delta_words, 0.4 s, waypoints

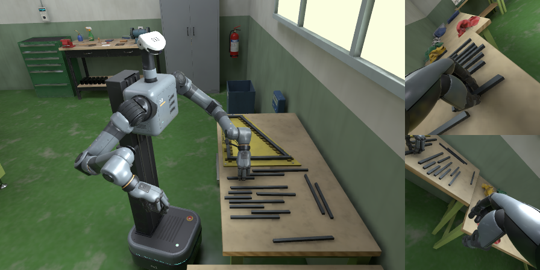R -199 732 713, 5 100 0, 99 -5 -14, 41, tips 17 18 124, 26 76 125, 6 76 125, -13 41 66. L 168 892 1078, 0 100 -7, 3 7 100, 10, tips 17 -31 123, 24 -57 125, 6 -57 125, -13 -41 67. Base. Camera 909, -2 51 86, 100 4 0

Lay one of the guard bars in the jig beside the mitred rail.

R right 0 open 1t500500499i500501500r500500500 L down 2 away 1 tipaway 0 close 10t504463482i499518491m500516490r500500496 B500500500
